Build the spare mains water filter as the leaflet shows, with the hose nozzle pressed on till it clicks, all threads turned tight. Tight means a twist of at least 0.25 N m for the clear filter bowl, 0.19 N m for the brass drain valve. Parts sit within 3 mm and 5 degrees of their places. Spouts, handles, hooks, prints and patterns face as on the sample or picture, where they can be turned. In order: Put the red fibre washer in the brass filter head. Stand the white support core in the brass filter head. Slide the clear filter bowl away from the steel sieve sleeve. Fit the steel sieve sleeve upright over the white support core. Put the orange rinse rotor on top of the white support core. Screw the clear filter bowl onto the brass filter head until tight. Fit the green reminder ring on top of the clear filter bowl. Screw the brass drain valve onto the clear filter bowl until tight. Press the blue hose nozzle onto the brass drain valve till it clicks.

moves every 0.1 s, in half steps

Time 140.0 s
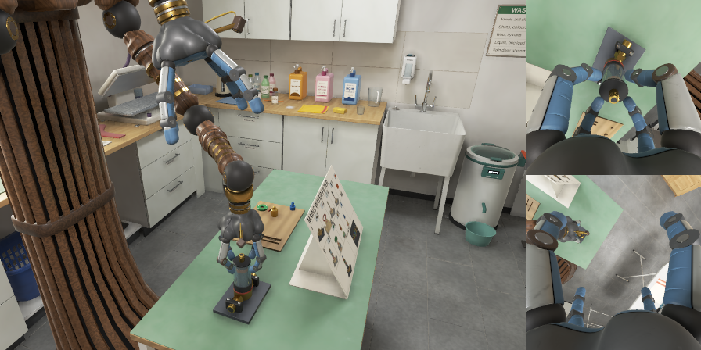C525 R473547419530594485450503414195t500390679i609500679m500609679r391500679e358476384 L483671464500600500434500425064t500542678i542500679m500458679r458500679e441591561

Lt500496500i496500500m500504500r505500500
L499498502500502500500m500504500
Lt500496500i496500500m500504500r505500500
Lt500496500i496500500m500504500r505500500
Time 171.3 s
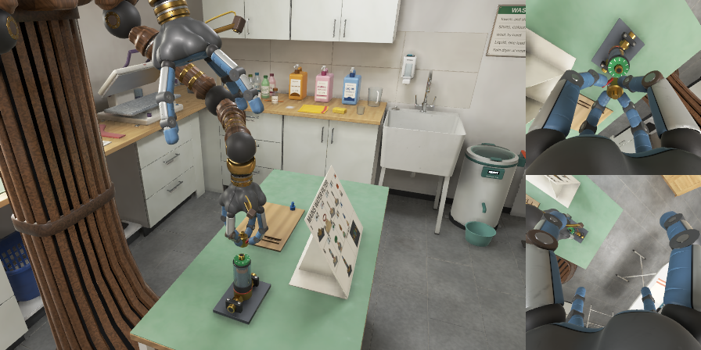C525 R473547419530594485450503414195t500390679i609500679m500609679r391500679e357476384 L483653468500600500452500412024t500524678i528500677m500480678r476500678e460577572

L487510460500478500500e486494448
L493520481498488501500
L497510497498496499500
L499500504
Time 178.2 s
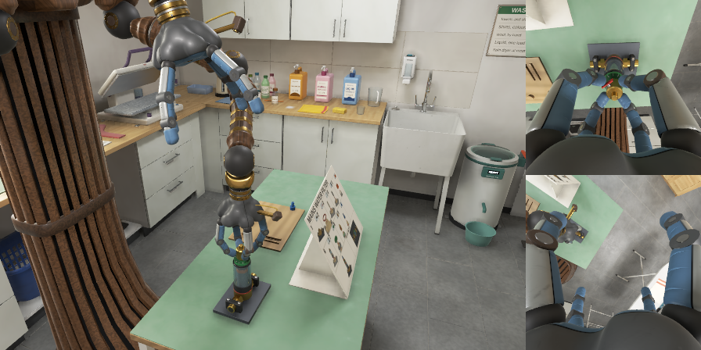C525 R473547419530594485450503414195t500390679i609500679m500609679r391500679e357476384 L483660465499600500533501406031t500527678i531499677m500476678r473499678e472546559

L497498503498424501500t500509501i508501501r490501500e495508497
L497498503498412501500i503501501m500493501r495501501e491528504
L499496504500408500500i499500501
L499500504500406500500i498500500m500501500
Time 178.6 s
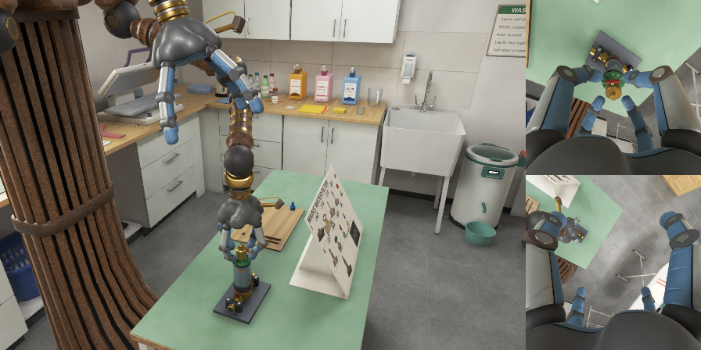C525 R473547419530594485450503414195t500390679i609500679m500609679r391500679e357476384 L483660464499600500580500440056t500537679i539500678m500461679r462500679e471550561

L501498502499404498500i498500500r501500500
L497500503500404500500m500501500
L499498502500414500500e492512494
L497498505500428500500
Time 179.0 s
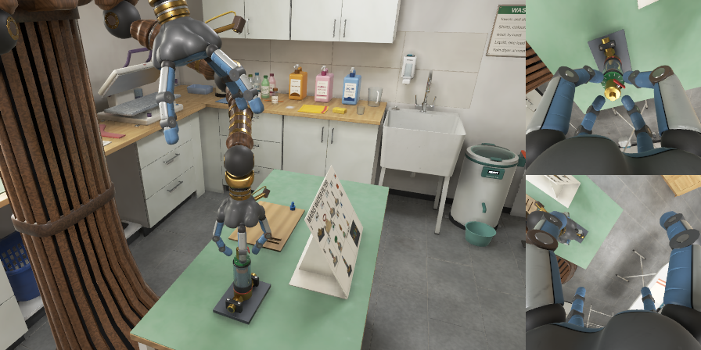C525 R473547419530594485450503414195t500390679i609500679m500609679r391500679e357476384 L483661464500600500599500515055t500537679i537500678m500462679r463500679e470554563

L497498503500454500500
L497498503500482500500
hold
hold
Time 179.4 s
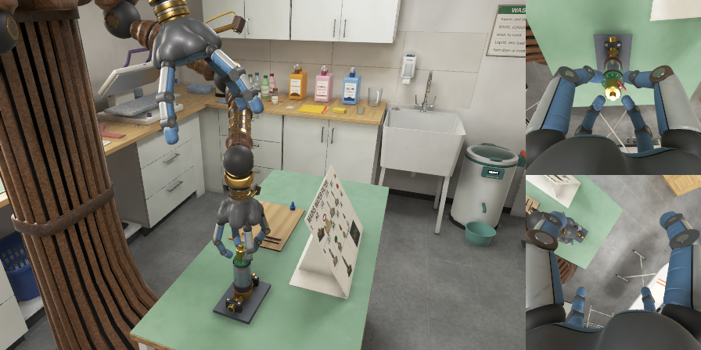C525 R473547419530594485450503414195t500390679i609500679m500609679r391500679e357476384 L483660464500600500594500535055t500537679i537500678m500463679r463500679e470555563

L499498502500502500500m500501500r501500500
L499498502500504500500t500496500i496500500m500505500r505500500
hold
L499498504500502500500t500496500i496500500m500505500r505500500
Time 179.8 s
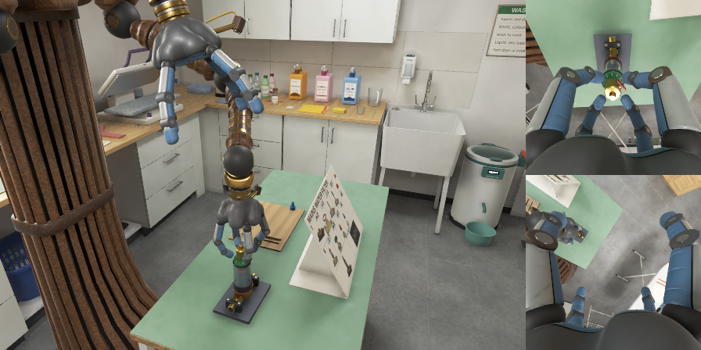C525 R473547419530594485450503414195t500390679i609500679m500609679r391500679e357476384 L483660464500600500594500534049t500534679i535500679m500466679r466500679e470554563

L499498504500504500500t500496500i496500500m500505500r505500500
Lt500496500i496500500m500505500r505500500
Lt500496500i496500500m500505500r505500500
L499498502500502500500t500496500i496500500m500505500r505500500
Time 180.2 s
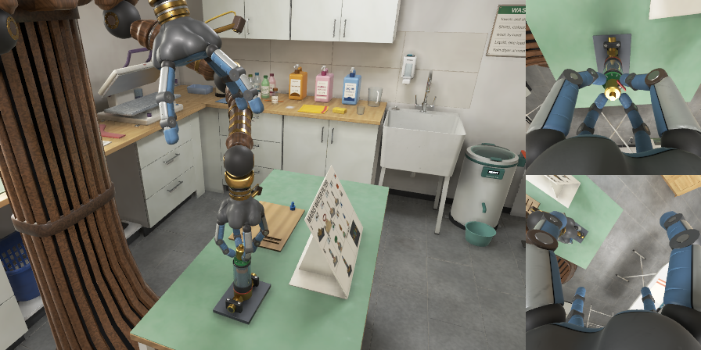C525 R473547419530594485450503414195t500390679i609500679m500609679r391500679e357476384 L483660465500600500595500532039t500530679i531500679m500471679r471500679e470554563

Lt500496500i496500500m500505500r505500500
Lt500501500i496500500m500505500r506500500
Li495500501m500501500r506500500
L497498503499506498500i495500500m500500499r506500499
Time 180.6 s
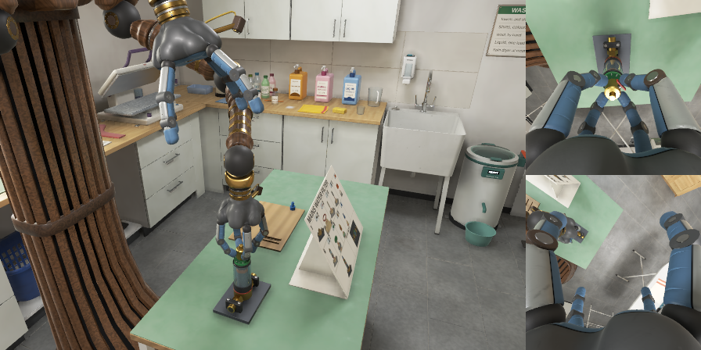C525 R473547419530594485450503414195t500390679i609500679m500609679r391500679e357476384 L483660464500600500595500531036t500529679i527500679m500474680r476500679e470554562

L499500504499528498500i495500500r500499499
L499500504500554500500i498500499m500502499r503499499
L499498502501576502500t500493497i489500494m500512495r512499494e498488486
L498498501500588500500t500486493i480500488m500522489r523499488
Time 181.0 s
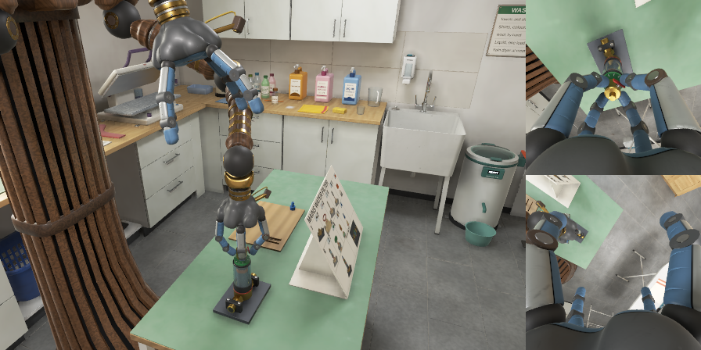C525 R473547419530594485450503414195t500390679i609500679m500609679r391500679e357476384 L483661464500600500600500494035t500529679i523499679m500475679r477501680e470553562

L499498502500592500500t500482491i474501484m500527485r529499483e499488488
L499496502500594500500
L499496502500594500500e499488488
L497496503500592500500
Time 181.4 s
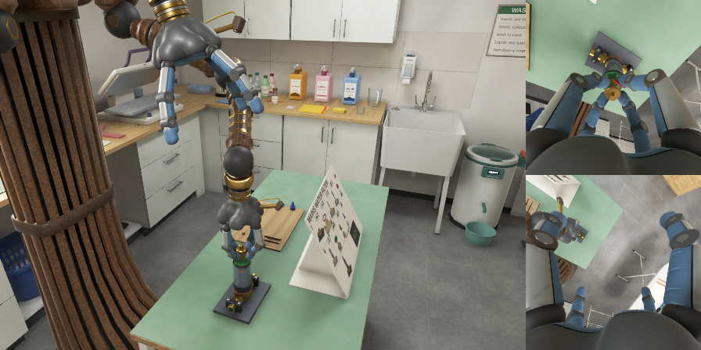C525 R473547419530594485450503414195t500390679i609500679m500609679r391500679e357476384 L483661464500600500572500431032t500528678i522500678m500476678r478501679e471550561

L497496503500584500500
L497496503500572500500e497494488
L499496502500546500500
L499496502500518500500
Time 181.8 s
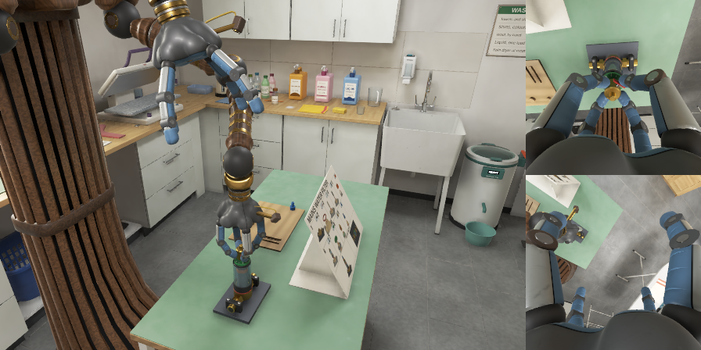C525 R473547419530594485450503414195t500390679i609500679m500609679r391500679e357476384 L482661464500600500530500405032t500528678i522500678m500476678r478501679e471549560

Lt500487494i480500489m500521489r524499487
Lt500489495i483500491m500518491r521499489
L499496504
hold
L499496504
L500494506
hold
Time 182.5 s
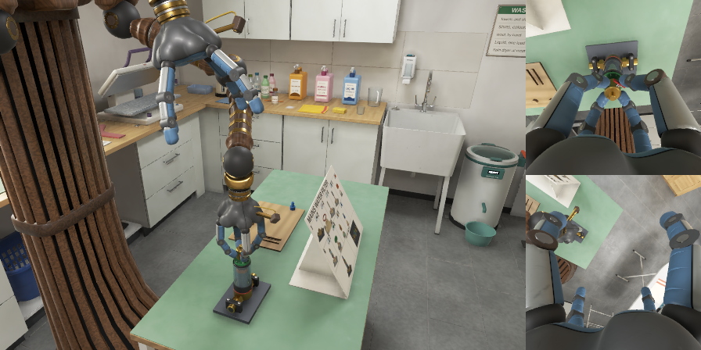C525 R473547419530594485450503414195t500390679i609500679m500609679r391500679e357476384 L482661464499600500527500404033t500528678i522500678m500476678r478502679e471549560

Lt500487494i481500490m499520490r523498487
Lt500485492i478500488m499522487r526498485
Lt500483491i476500486m499525485r528499483
Lt500489494i484500491m500517491r519499489
Lt500497499i496500498m500504498r505500498
Lt500501500i501500500m500499500r499500500
Lt500501500i502500500m500498500r499500500
L499496504500498500500t500502500i502500500m500498500r498500500
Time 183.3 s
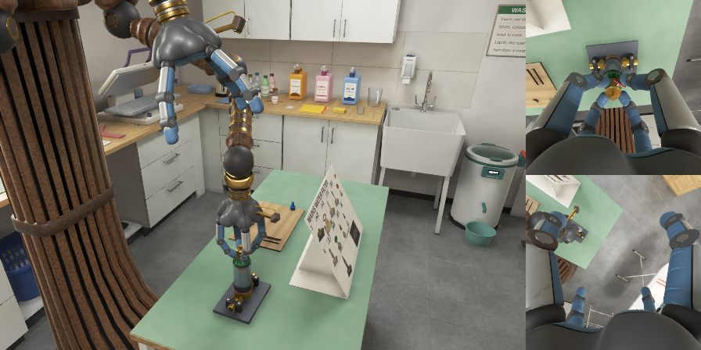C525 R473547419530594485450503414195t500390679i609500679m500609679r391500679e357476384 L482660464500600500527500404036t500531679i524500679m500475679r475502680e471548560

Lt500502500i503500500m500498500
L499498504500490500500t500507500i510500500m500491500r492499499
L499498502500466500500t500509500i512500500m500489500r485498498
L497498503500440500500t500506500r488498499
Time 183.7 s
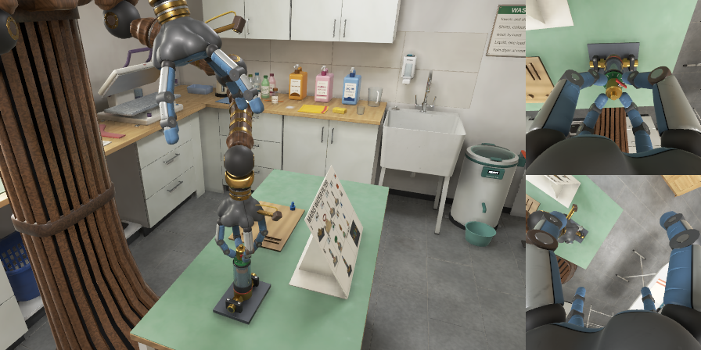C525 R473547419530594485450503414195t500390679i609500679m500609679r391500679e357476384 L483660464499600500538501408049t500537679i531500678m500468679r469501679e471549560

L497498503499418498500t500501500r493499500e480556511
L497498503499404498500t500498500e462596520
L498502507500400500500e458592515
L498502507500402500500r501500500
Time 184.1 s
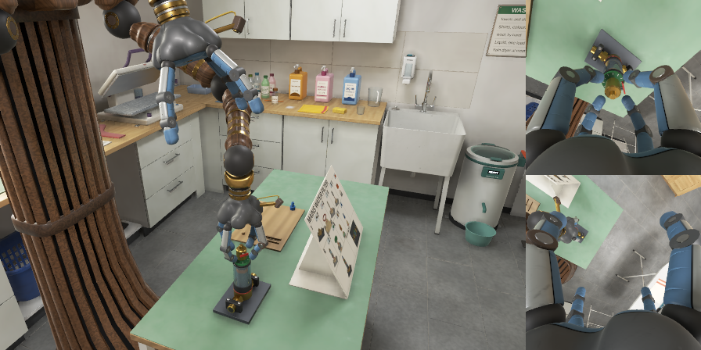C525 R473547419530594485450503414195t500390679i609500679m500609679r391500679e357476384 L483660464499600500588501453055t500538679i537500679m500463679r462500679e466564565

L497500505499402498500
L499498502499404498500
L498500501500404500500
L499498502500404500500e485516490
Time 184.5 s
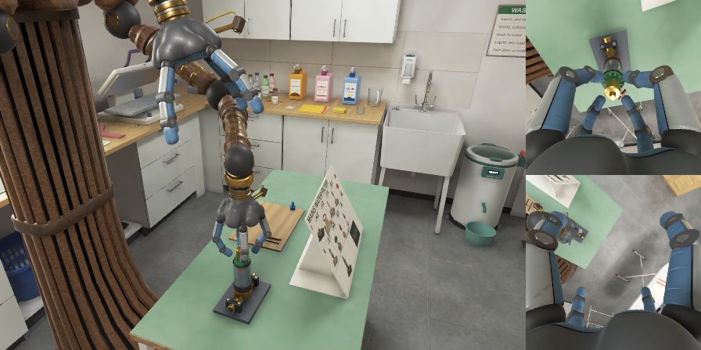C525 R473547419530594485450503414195t500390679i609500679m500609679r391500679e357476384 L483660464500600499597500525055t500537679i537500679m500463679r463500679e462571566

L497498503500404500500
L497498503500402500500
L497500503502402499500
L499498502501400498500e482516488
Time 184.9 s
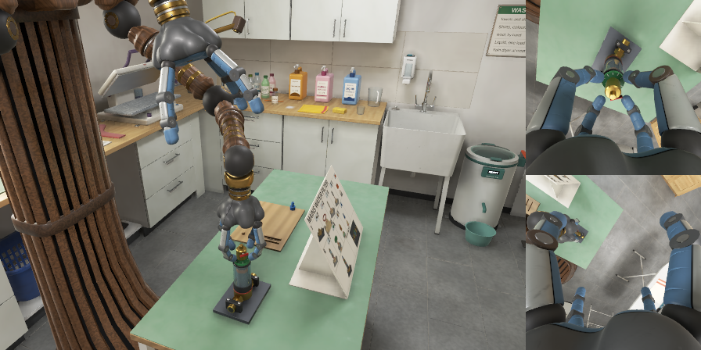C525 R473547419530594485450503414195t500390679i609500679m500609679r391500679e357476384 L483660464500600500555500584055t500537679i537500679m500463679r463500679e458576565

L499498502499398498500
L499498504500398500500
L497500505500398500500e480516489
L497498503500398500500
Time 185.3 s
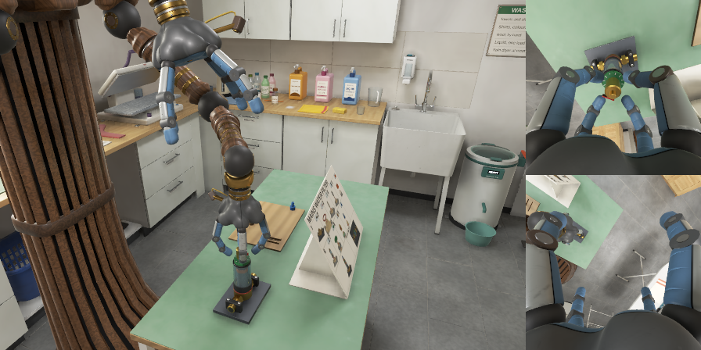C525 R473547419530594485450503414195t500390679i609500679m500609679r391500679e357476384 L483660464500600500490500599055t500537679i537500679m500463679r463500679e454581565

L499498502499400498500
L499500502499400498500
L497498503500398500500e480514487
L497498503500398500500
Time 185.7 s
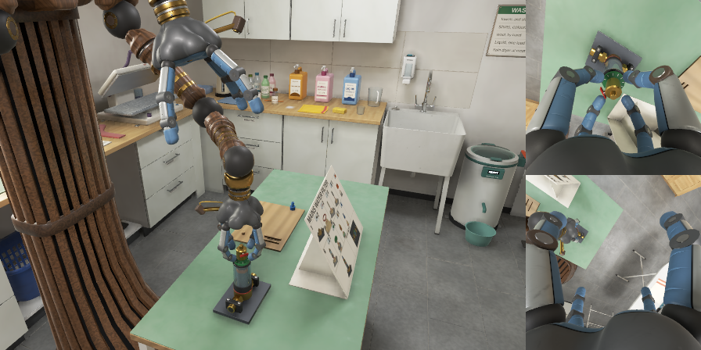C525 R473547419530594485450503414195t500390679i609500679m500609679r391500679e357476384 L482660464500600500417500556055t500537679i537500679m500463679r463500679e449585563

L499498504499398498500
L497500505499400498500e482510486
L499498502500412500500e493500487
L499498504500426500500
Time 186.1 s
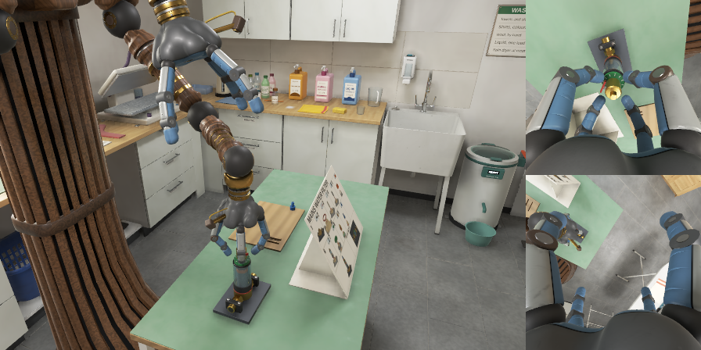C525 R473547419530594485450503414195t500390679i609500679m500609679r391500679e358476384 L483660464500600500401500486055t500537679i537500679m500463679r463500679e445588562

L499498504500454500500
hold
L499498502
hold
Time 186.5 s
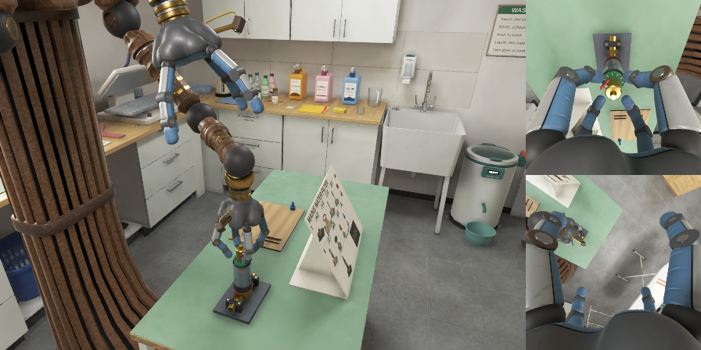C525 R473547419530594485450503414195t500390679i609500679m500609679r391500679e358476384 L483660464499600500406500466055t500537679i537500679m500463679r463500679e443590561

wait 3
L499498502
hold
hold
L497498503t500498500i499500500m500502500r502500500
Lt500495500i496500500m500505500r505500500
Lt500495500r505500500
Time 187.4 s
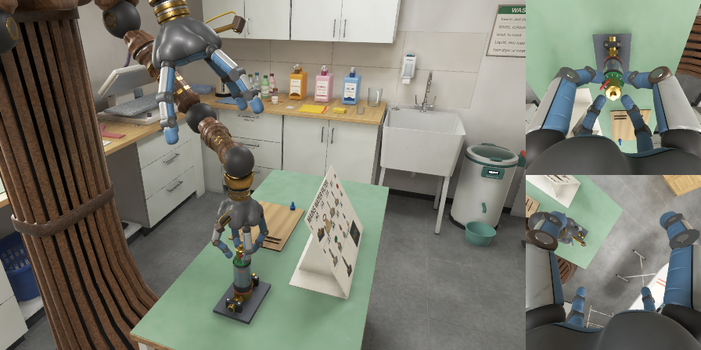C525 R473547419530594485450503414195t500390679i609500679m500609679r391500679e358476384 L482660464500600500406500466049t500534679i535500679m500466679r466500679e443590561

L499498502500502500500t500495500i495500500m500505500r505500500
Lt500495500i495500500m500505500r505500500
Lt500495500i495500500m500505500r505500500
L499498504499502498500t500495500i495500500m500505500r505500500
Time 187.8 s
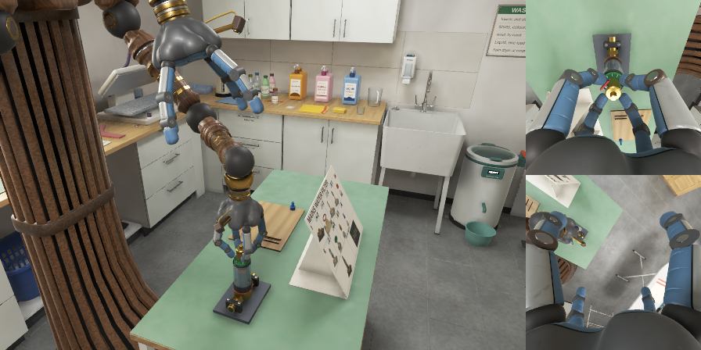C525 R473547419530594485450503414195t500390679i609500679m500609679r391500679e358476384 L482660464499600501406500467039t500529679i531500679m500470679r470500679e443589561

Lt500495500i500499500m500505500r506500500
L497498505500502500500t500495500i501500500m500505500r506500500
Lt500495500m500505500r506500500
Lt500495500m500506500r506500500
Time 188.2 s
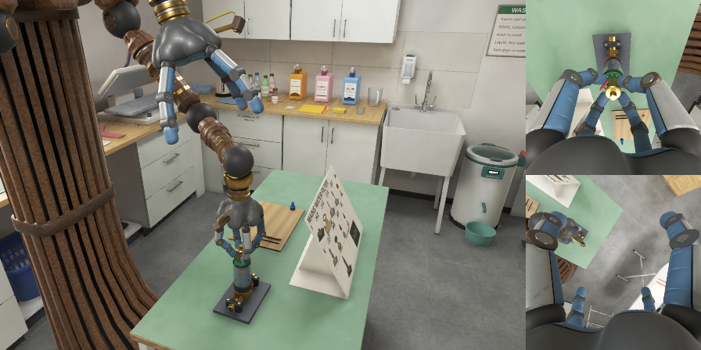C525 R473547419530594485450503414195t500390679i609500679m500609679r391500679e358476384 L482660464500600500405500468028t500523679i532500680m500476680r476500680e443590561

L499500502500506500500t500495497i490500496m500508496r508500496
L499500502500528500500t500484491i474500487m500523486r524500486
L499500502500554500500t500475483i461500476m500537474r537500473e518482499
L499498502500578500500t500472481i458501472m500540470r540500469
